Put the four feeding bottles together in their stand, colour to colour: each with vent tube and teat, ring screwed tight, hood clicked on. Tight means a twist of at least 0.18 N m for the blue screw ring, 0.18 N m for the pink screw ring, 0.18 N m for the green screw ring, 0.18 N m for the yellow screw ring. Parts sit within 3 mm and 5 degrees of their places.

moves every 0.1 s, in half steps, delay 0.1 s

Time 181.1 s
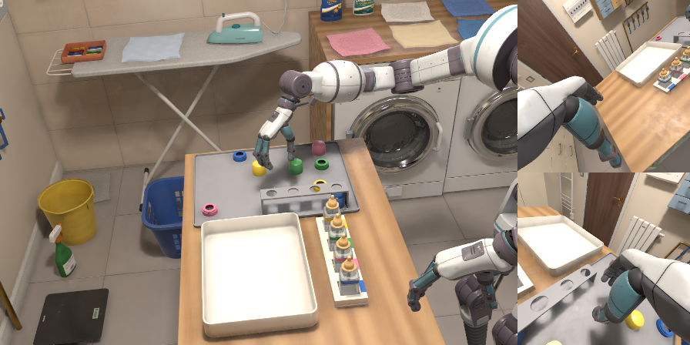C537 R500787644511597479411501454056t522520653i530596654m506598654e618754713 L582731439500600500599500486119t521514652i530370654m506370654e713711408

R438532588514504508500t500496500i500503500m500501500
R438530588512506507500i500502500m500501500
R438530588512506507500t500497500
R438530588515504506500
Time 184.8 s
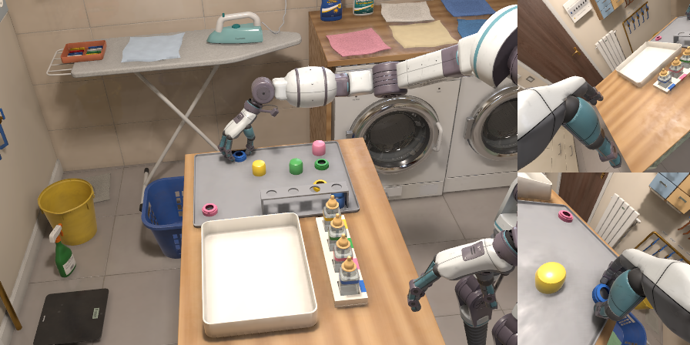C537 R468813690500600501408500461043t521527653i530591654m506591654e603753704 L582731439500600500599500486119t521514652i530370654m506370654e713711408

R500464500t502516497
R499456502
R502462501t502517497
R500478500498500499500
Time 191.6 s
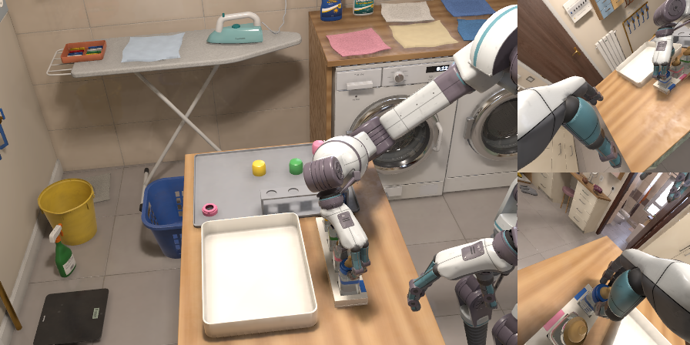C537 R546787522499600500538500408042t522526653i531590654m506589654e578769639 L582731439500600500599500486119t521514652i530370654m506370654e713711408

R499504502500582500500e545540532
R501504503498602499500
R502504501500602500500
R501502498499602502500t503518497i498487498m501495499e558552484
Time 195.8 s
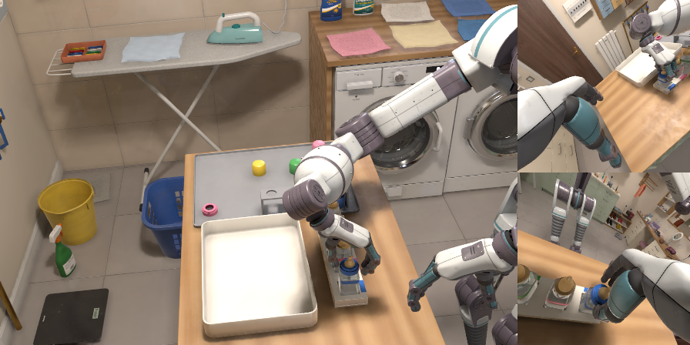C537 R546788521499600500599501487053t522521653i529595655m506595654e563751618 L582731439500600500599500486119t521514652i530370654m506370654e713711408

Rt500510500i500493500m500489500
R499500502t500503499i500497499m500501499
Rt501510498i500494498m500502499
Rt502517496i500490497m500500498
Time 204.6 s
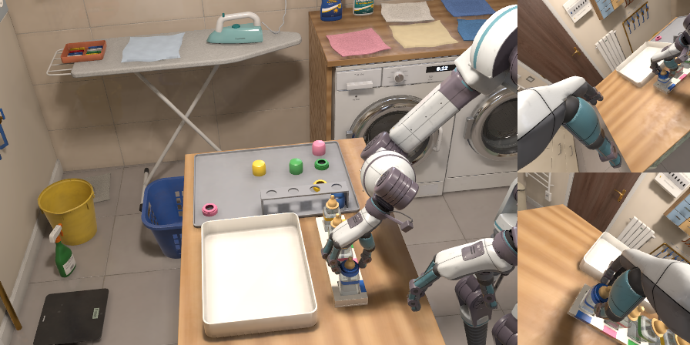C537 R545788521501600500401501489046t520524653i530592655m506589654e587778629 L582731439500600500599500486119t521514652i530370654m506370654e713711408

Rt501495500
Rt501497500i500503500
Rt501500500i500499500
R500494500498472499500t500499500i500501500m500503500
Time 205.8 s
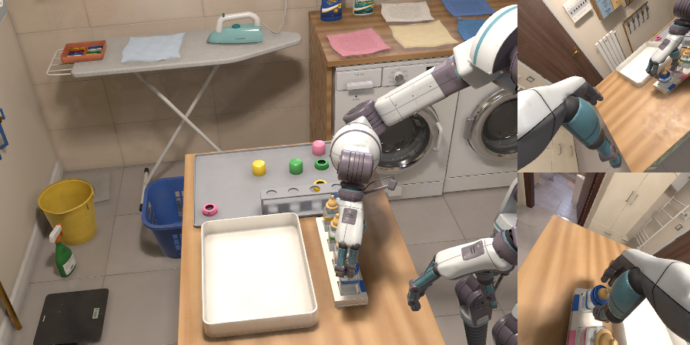C537 R546786522499600502485502401057t521519653i530597655m506597654e572758653 L582731439500600500599500486119t521514652i530370654m506370654e713711408

R500498500499404497500
R499498497499402497500
R500502496501396496500
R500506496501390496500
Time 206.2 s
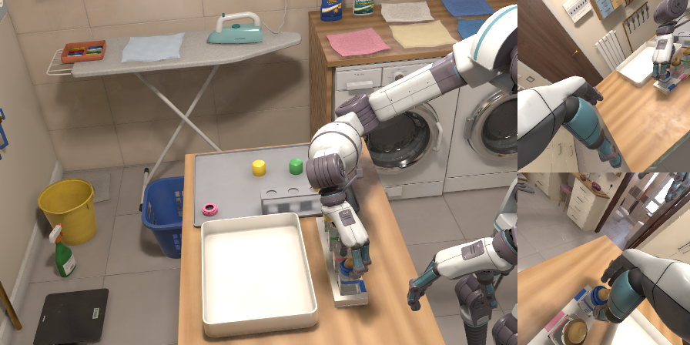C537 R546786522498600500553501415058t521519653i530597655m506597654e565751642 L582730439500600500599500486119t521514652i530370654m506370654e713711408

R499510497503386497500
R496514499503386499500t500501500
R497510497503414499500t500504500i500496500m500497500
R501504498504458500500t500508500i500493500m500493500
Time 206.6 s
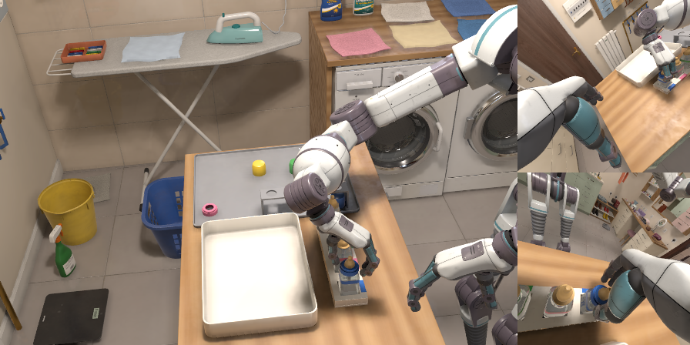C537 R546788521499600499598500479057t521520653i530597655m506597654e560745622 L582731439500600500599500486119t521514652i530370654m506370654e713711408

Rt500510500i500490500m500490500
Rt500510500i500489500m500489501
R499500502t501502499i500498499m500502500
Rt501509498i500495498m500503499
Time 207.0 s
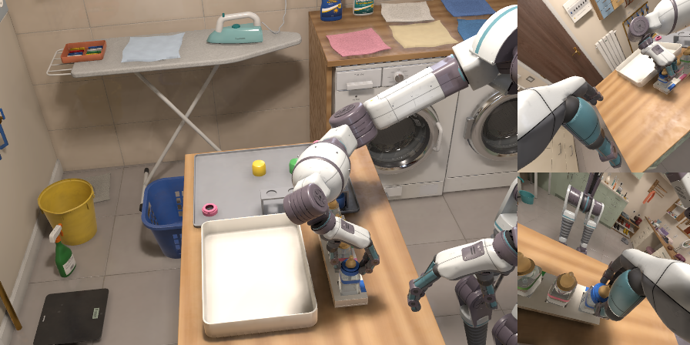C537 R546788522499600501599501489044t521525654i530590655m506587655e559744620 L582730439500600500599500486119t521514652i530370654m506370654e713711408

Rt502516496i500491497m500501498
Rt502516497i500489498m500498499
R500500500500530500500t502516497i500486498m500495499
R502502501500574500500
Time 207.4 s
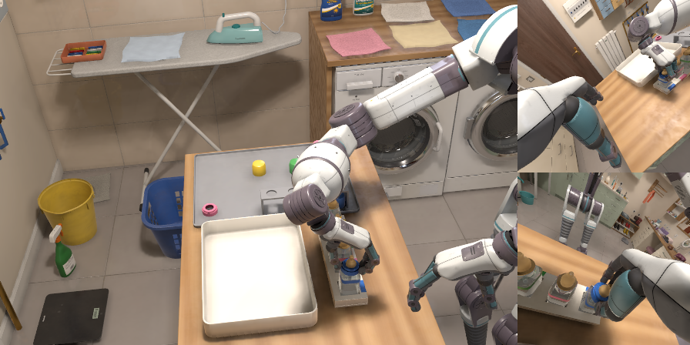C537 R546788521499600501599501488043t521527653i530592654m506590653e559744620 L582731439500600500599500486119t521514652i530370654m506370654e713711408

R502502505498604499500
R502502505497614501500t502516497m500498500
R500504504497612501500
R501504503496606500500
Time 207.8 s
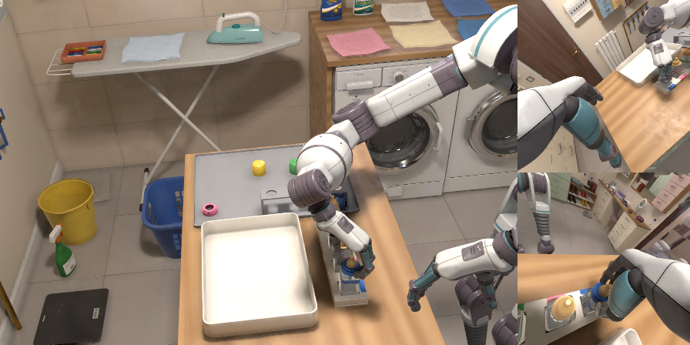C537 R546789522500600503564502424042t520527653i531591655m506588653e566753642 L582730439500600500599500486119t521514652i530370654m506370654e713711408

R499504502496600500500
R499504502497596501500
R499504502497592501500
R500504500499592502500
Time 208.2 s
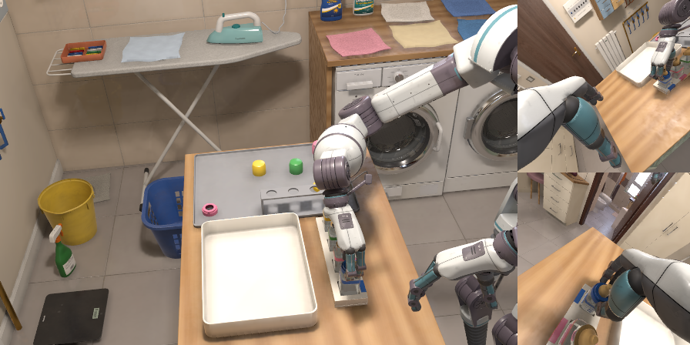C537 R546789522501600502498502400042t520527653i531591655m506588653e573759653 L582731439500600500599500486119t521514652i530370654m506370654e713711408

R501502498499594502500t504516497
R501502496499600502500
R501502498501608503500
R501502498502612501500
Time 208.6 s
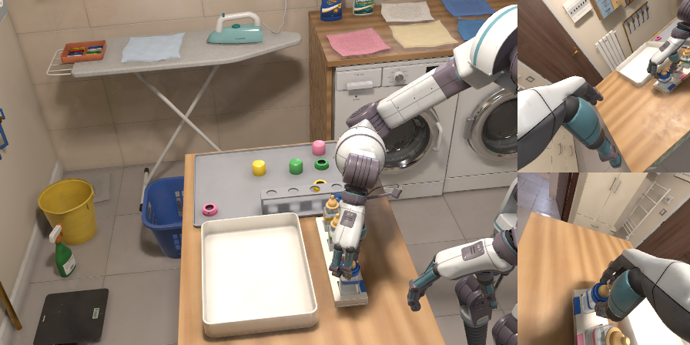C537 R546789521502600499434501425042t520527653i531591655m506588654e580769648 L582731439500600500599500486119t521514652i530370654m506370654e713711408

R499504497504614501500
R500504496504594501500e523536400
R501502496505552504500
hold
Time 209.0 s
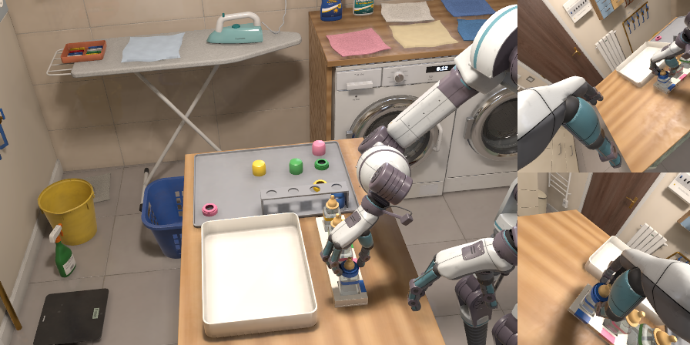C537 R545789521502600498401502487042t521527653i531591655m506588653e586777631 L582731439500600500599500486119t521514652i530370654m506370654e713711408

hold
R499504502503500499500
hold
Rt504516497i498486497
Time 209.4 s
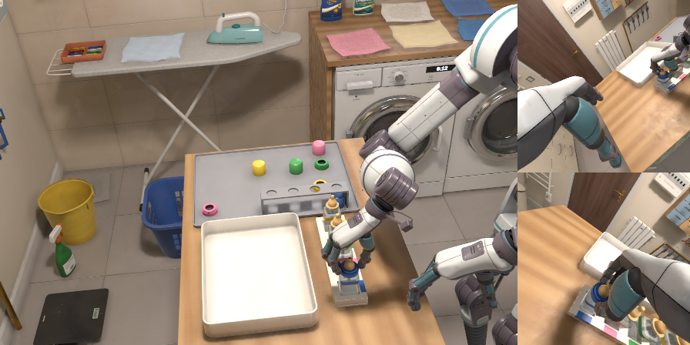C537 R545789521501600499401501489042t521527653i531591655m506588654e585777630 L582730439500600500599500486119t521514652i530370654m506370654e713711408

Rt502509499i499492499
Rt500501500i500499500m500499500
Rt500499500i501500500m500501500
Ri501501500
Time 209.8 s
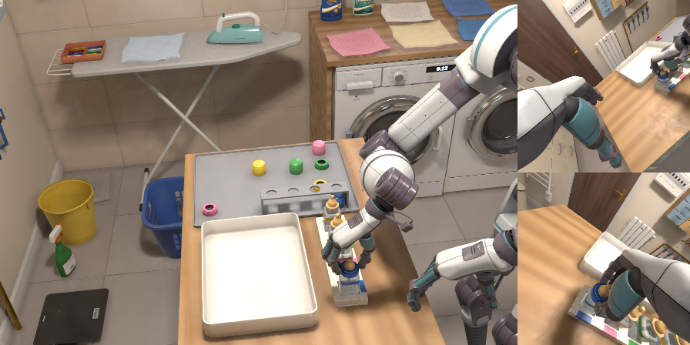C537 R546789521501600500401501489044t521525653i530592655m505588653e585777630 L582731439500600500599500486119t521514652i530370654m506370654e713711408

Ri500501500m500502500
Rt500499500i500502500m500502500
Rt500497500i500504500m500504500
Rt500496500i500504500
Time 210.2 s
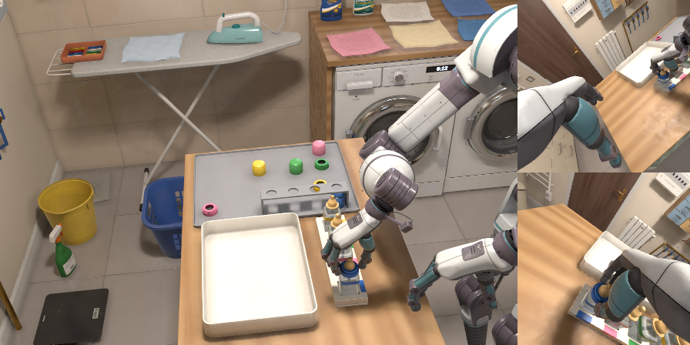C537 R546789521501600500401501489047t521524653i531594655m505590654e585777630 L582731439500600500599500486119t521514652i530370654m506370654e713711408

Rt500498500i500502500
Ri499500500m500502500
R500496500500480500500t501497500i499501500m500504501
R502486501500436500500
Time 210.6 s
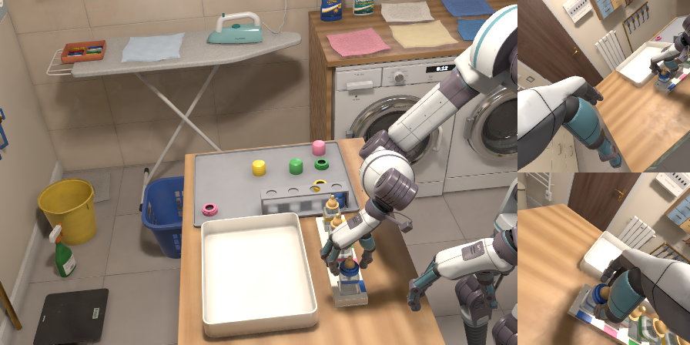C537 R546789521501600500401501488053t520522653i531596655m505594654e585777631 L582730439500600500599500486119t521514652i530370654m506370654e713711408

R501482503498400499500e466452600
R500484506498386499500e461438603
R500490506498388499500
R500496504497396497500
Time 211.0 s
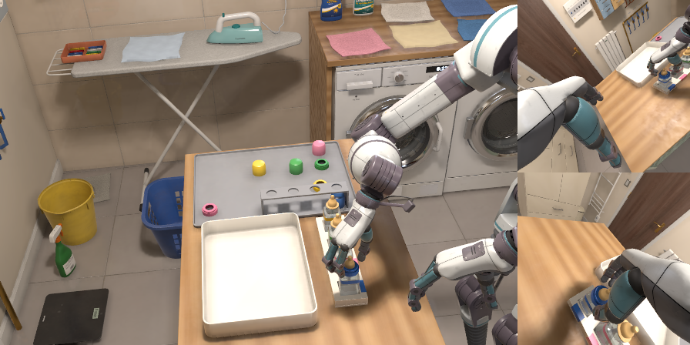C537 R546786521500600502432502427057t521519653i530597655m505597655e577765649 L582730439500600500599500486119t521514652i530370654m506370654e713711408

R501498503497402497500
R500500500497404497500
R498498499497406497500
R500500500500404496500
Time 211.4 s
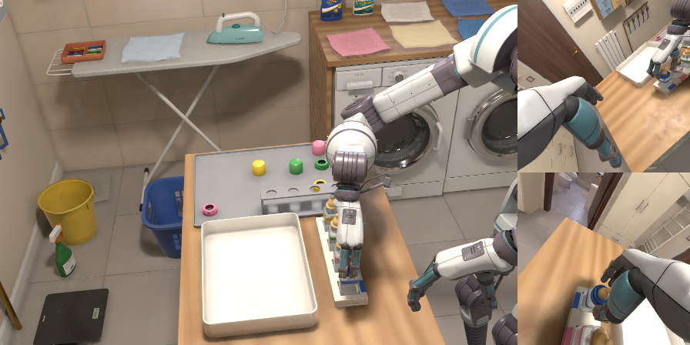C537 R546786522499600502497502400058t521519653i530597655m505597655e570755653 L582731439500600500599500486119t521514652i530370654m506370654e713711408

R500498500500402496500
R500500496500398496500
R500506496501392496500
R500510496501388498500
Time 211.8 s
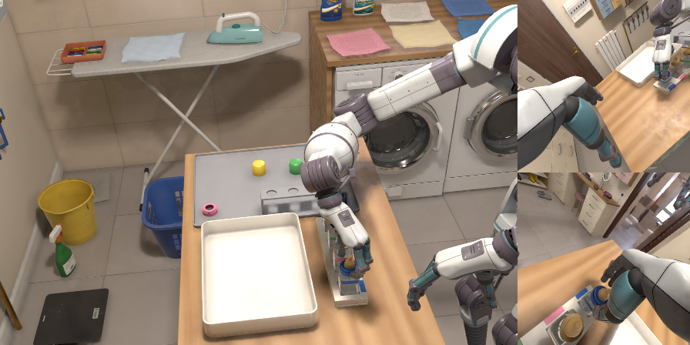C537 R546786522499600501564501423058t521519653i530597655m505597655e563749639 L582730439500600500599500486119t521514652i530370654m506370654e713711408

R499512497503386499500
R499510497503402499500t500504500i500497500m500497500
R499504497503444499500t500507500i500493500m500494500
Rt500510500i500490500m500491500
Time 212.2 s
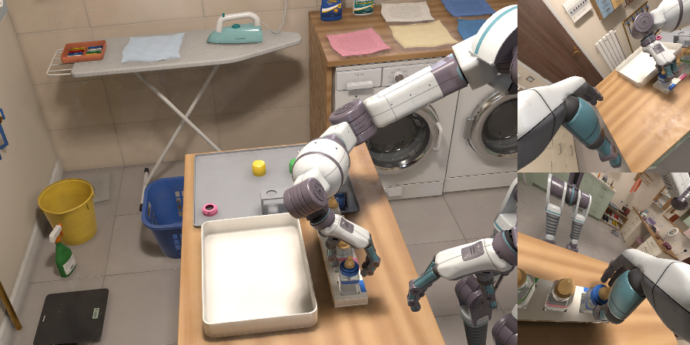C537 R546789521499600499598501480057t521519653i530597655m505596655e560745624 L582731439500600500599500486119t521514652i530370654m506370654e713711408

Rt500511500i500489500m500489500
Rt500501500i500499500m501500500
Rt501507498i500495498m501501499
Rt502515497i499491497m500500498
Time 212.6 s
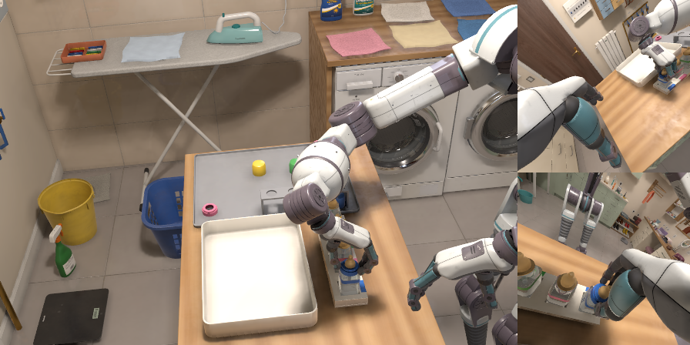C537 R546789522500600500599500488044t521524653i530591655m506588655e559744621 L582730439500600500599500486119t521514652i530370654m506370654e713711408

Rt502516497i499490498
R500500500500516500500t502517497i499487498m500495499
R502500501500558500500
R501502503500596500500i500486497
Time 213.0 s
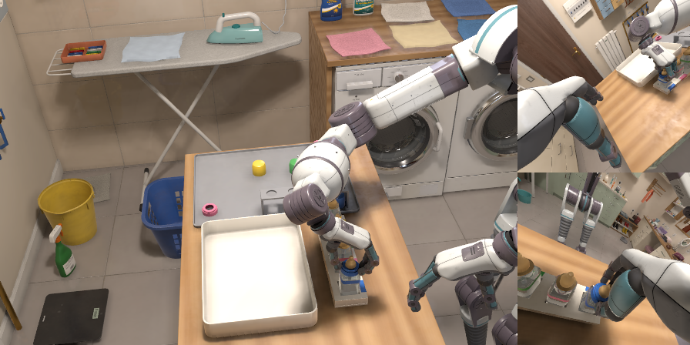C537 R546789521499600501598501479042t521527653i530591655m506588653e560746625 L582731439500600500599500486119t521514652i530370654m506370654e713711408

R502504505500612500500
R502504505497612501500e533534609
R501504503496608500500
R501504503496602500500
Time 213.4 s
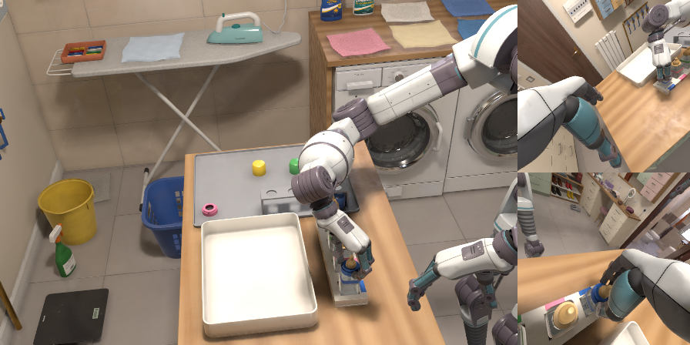C537 R546789522499600503554503416041t520527653i530590654m506587653e566752645 L582731439500600500599500486119t521514652i530370654m506370654e713711408

R499504502496596500500
R499504502497592501500
R501504503497592501500
R502504501499594502500
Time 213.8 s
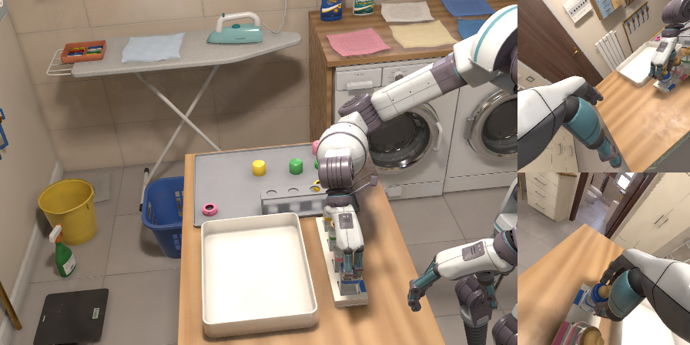C537 R546789522501600501487502401041t520527653i530590654m506587653e573758655 L582731439500600500599500486119t521514652i530370654m506370654e713711408

R501502498499596502500
R501504496499604502500
R500504496502610501500t505517497
R500504496502614501500
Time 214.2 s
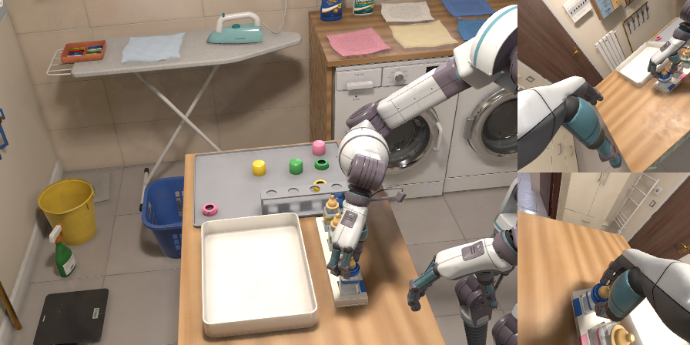C537 R546789522502600499425501434041t520527653i530590654m506587653e580770646 L582731439500600500599500486119t521514652i530370654m506370654e713711408

R501504496504604501500
R501502496505566504500
R501502498t510517497i499489498
hold
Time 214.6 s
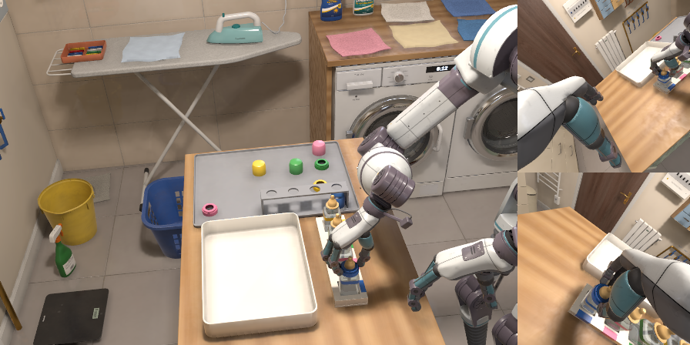C537 R545789521502600499401501487041t514527652i531588654m506589654e585777632 L582731439500600500599500486119t521514652i530370654m506370654e713711408

R499502502502502501500t514517497
R500502500t510512499i498493499m500496499
Rt502503500i499498500m500499500
Rt499500500i500500499m500501500
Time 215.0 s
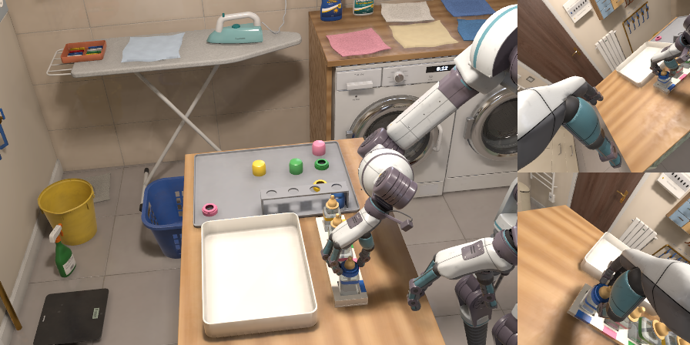C537 R545789521501600500401501487041t515527652i531589654m506589654e584776632 L582730439500600500599500486119t521514652i530370654m506370654e713711408

Rt499499500i500500499
Ri500501500m500501500
R500502500t501499500m500501500
Rt501497500i500503501m500504500
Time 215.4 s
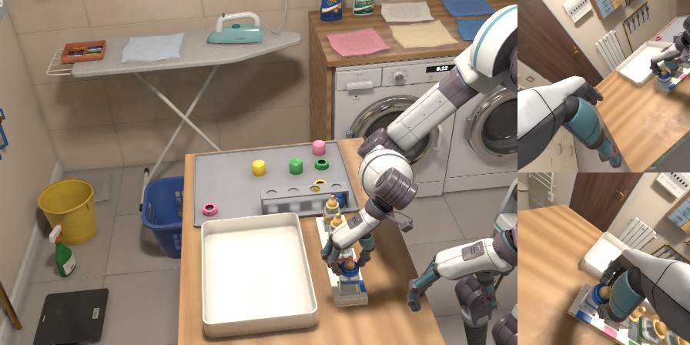C537 R545789521501600500401501488045t513525652i531591654m506590654e584776631 L582731439500600500599500486119t521514652i530370654m506370654e713711408

Rt504494500i500505500m500507500
Rt506495500i499505500m500505500
Rt506498501i499502500m500502500
R500496500t504499500i499501500m500501500
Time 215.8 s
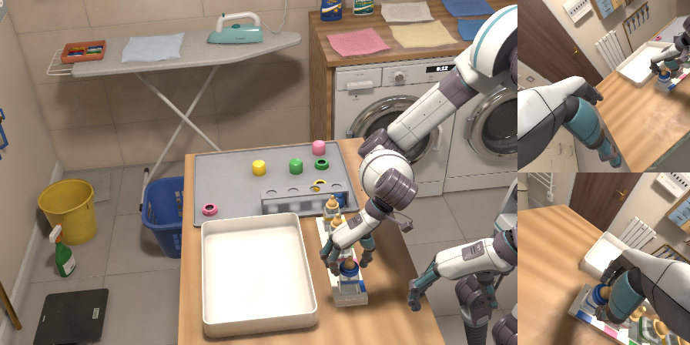C537 R545789521501600500401501488056t519520653i530596654m506596654e585777631 L582731439500600500599500486119t521514652i530370654m506370654e713711408

R500482500t502498500i499502500m500502500
R500464500t501498500
R500448500i500502500
R500444500e479480483
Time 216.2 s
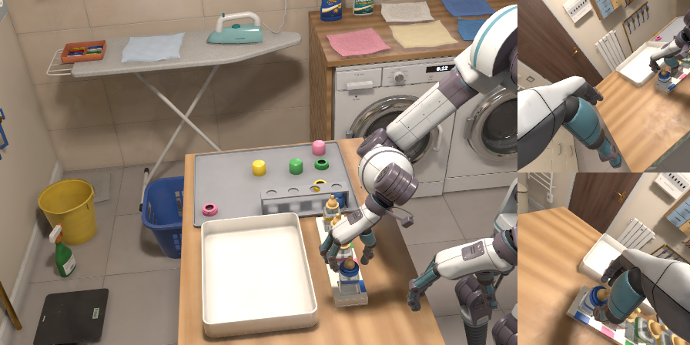C537 R545783521501600500401501488059t521518653i530597654m506598654e583775629 L582730439500600500599500486119t521514652i530370654m506370654e713711408

R500450500t501500500e478480485
R500466500
R500482500
hold
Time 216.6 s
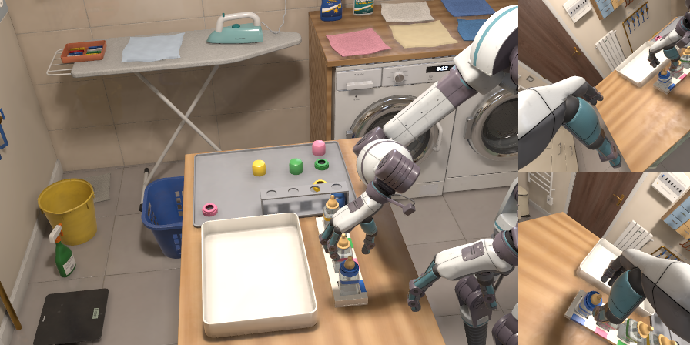C537 R545775521501600500401501488060t521518653i530598654m506598654e579772627 L582731439500600500599500486119t521514652i530370654m506370654e713711408

hold
hold
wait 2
Re525524484
Re549546467
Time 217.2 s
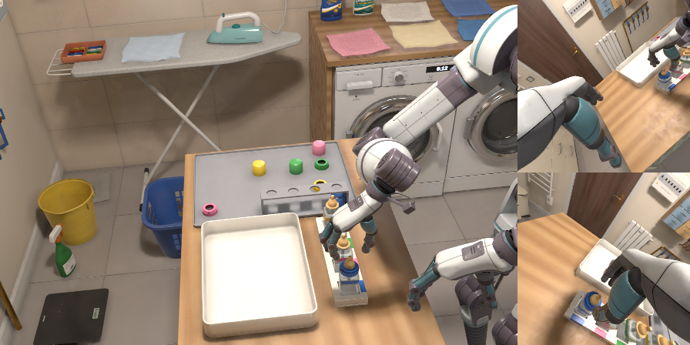C537 R545775521501600500401501488060t521518653i530598654m506598654e581774626 L582731439500600500599500486119t521514652i530370654m506370654e713711408

R503502499e559554458
Re559548458
Re560544455
Re561542453
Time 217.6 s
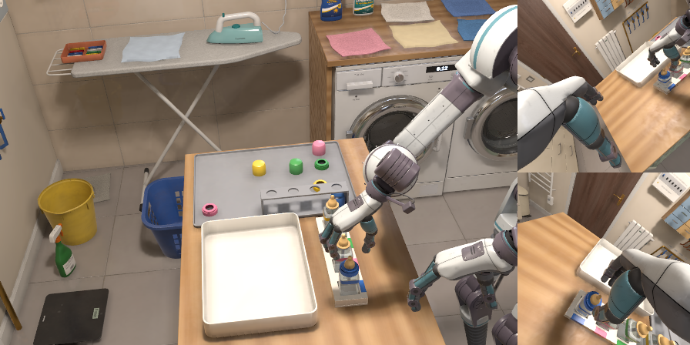C537 R546774521501600500401501488060t521518653i530598654m506598654e594784617 L582730439500600500599500486119t521514652i530370654m506370654e713711408

Re564540452
R500502500e550528459
R500500500e525512480
hold
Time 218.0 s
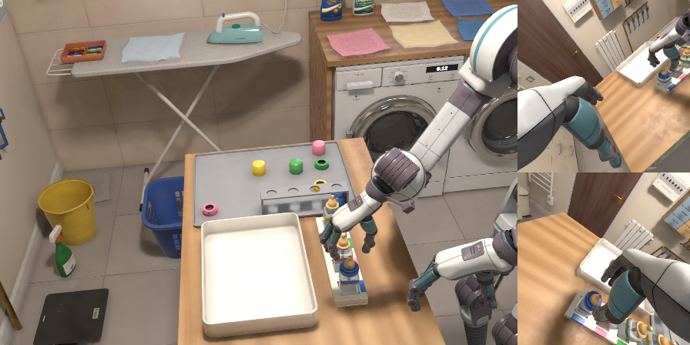C537 R545774521501600499401501488060t521518653i530598654m506598654e603790609 L582730439500600500599500486119t521514652i530370654m506370654e713711408

hold
R484496515500496500500e477488527
R467490530500490500500e455478556
R446484550500482500500e452474569
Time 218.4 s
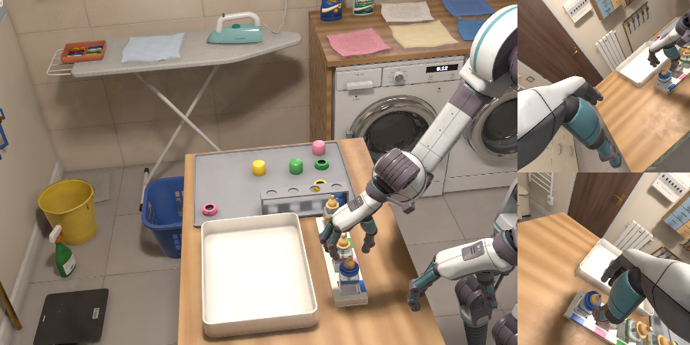C537 R545775522501600500401501487060t521518653i530598654m506598654e602789611 L582731439500600500599500486119t521514652i530370654m506370654e713711408

R434484565500478500500e464480572
R425488572498476499500e473482575
R425496574498474499500
R422508575498474499500
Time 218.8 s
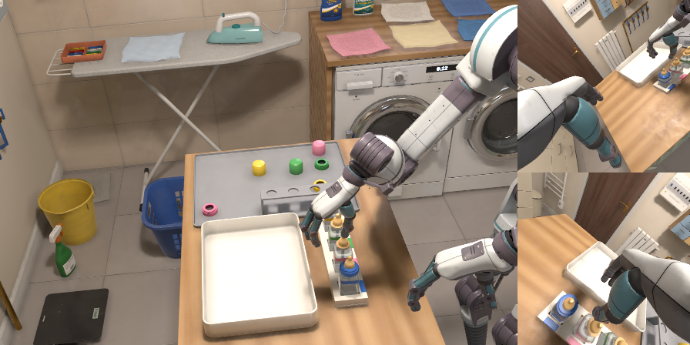C537 R532772534501600501404501473060t521518653i530598654m506598654e593784626 L582731439500600500599500486119t521514652i530370654m506370654e713711408

R422518575500476500500
R422522575500476500500
R423522573498476499500
R422522575498474499500
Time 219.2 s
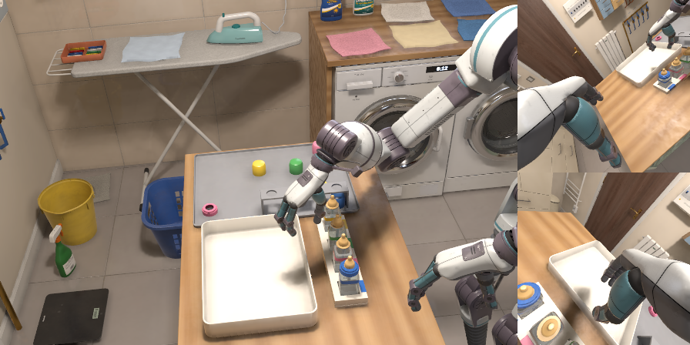C537 R513775552501600501412502453060t521518653i530598654m506598654e590779645 L582731439499600500599500486119t521514652i530370654m506370654e713711408

R422524575497474501500
R423524573497476501500
R423524573498476499500
R423522573500476500500
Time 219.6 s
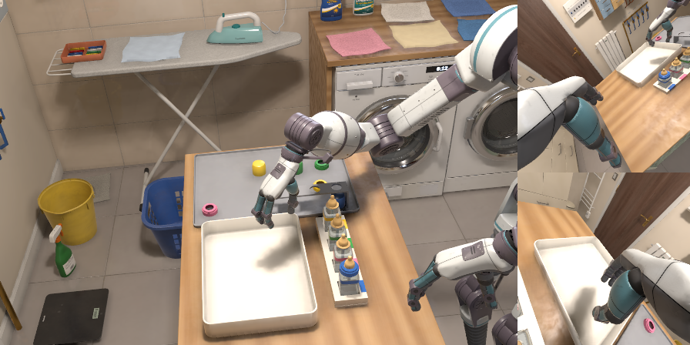C537 R497780567502600501422502437060t521518653i530598654m506598654e587774656 L582731439500600500599500486119t521514652i530370654m506370654e713711408

R423522573499476502500
R423522573497474501500
R423522573497474501500
R423520573498476499500e471466504
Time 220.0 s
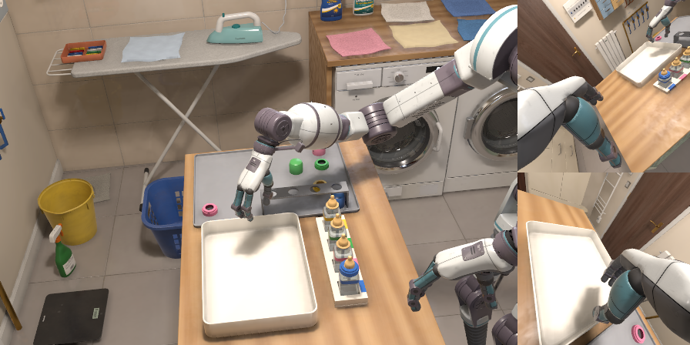C537 R481785582502600500435501424060t521518653i530598654m506598654e582766662 L582731439500600500599500486119t521514652i530370654m506370654e713711408

R425522572500476500500e469472486
R425522572499476502500
R427526568499476502500
R427532568500476500500
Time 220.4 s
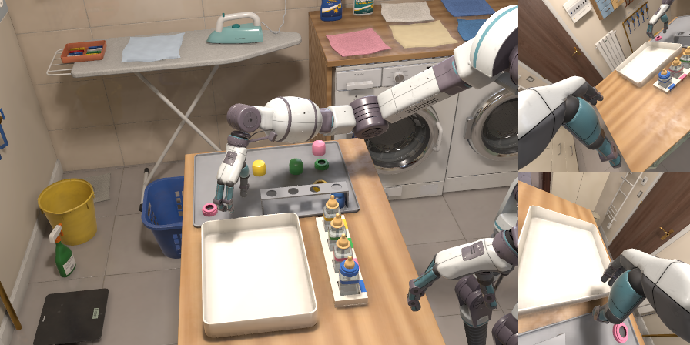C537 R465790598502600500450501413060t521518653i530598654m506598654e574758659 L582731439500600500599500486119t521514652i530370654m506370654e713711408

R427538566502478501500
R435542559501480503500
R444542551501482503500
R456544541502486501500
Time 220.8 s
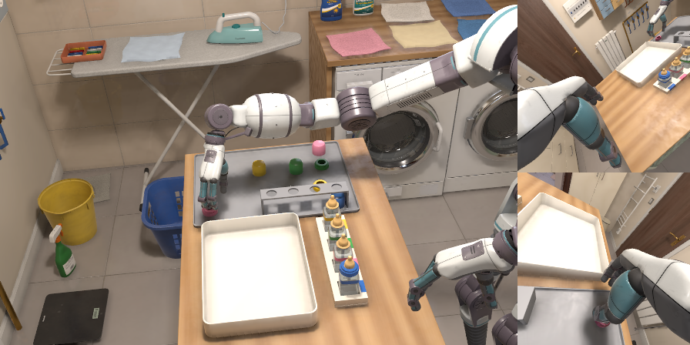C537 R452797610502600499463500407060t521518653i530598654m506598654e566748653 L582731439500600500599500486119t521514652i530370654m506370654e713711408

R468544528504492501500
R484538515504496501500
hold
R497504501
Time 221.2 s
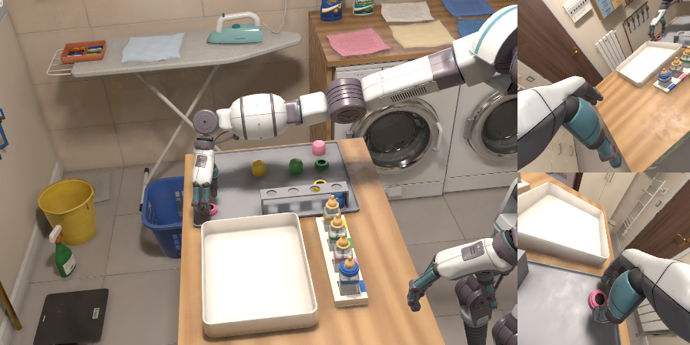C537 R445806617502600500471500404060t521518653i530598654m506598654e557735644 L582731439500600500599500486119t521514652i530370654m506370654e713711408

hold
hold
hold
R500512500501500503500
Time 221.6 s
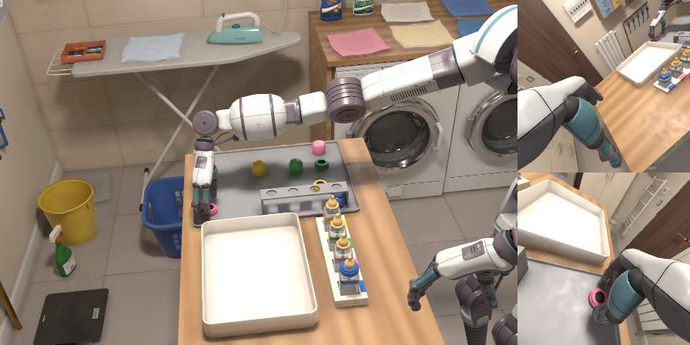C537 R445806617502600500470501404060t521518653i530598654m506598654e557735644 L582731439500600500599500486119t521514652i530370654m506370654e713711408

R501522503500500504500
R503528503501500503500
R500524500
R499516497
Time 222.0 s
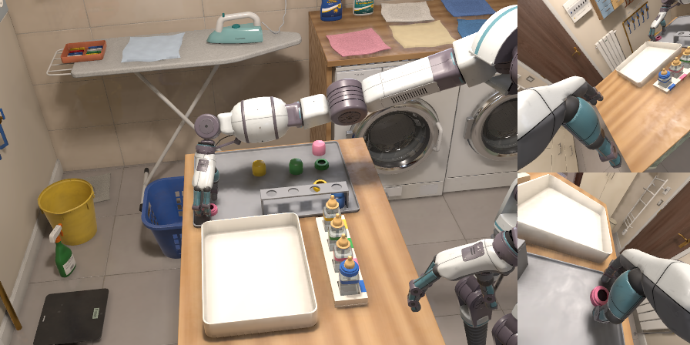C537 R445811617500600501471501404060t521518653i530598654m506598654e557737643 L582731439500600500599500486119t521514652i530370654m506370654e713711408

hold
R499504502
Rt500502500i500498500m500499500
Rt500505500i500495500m500495500
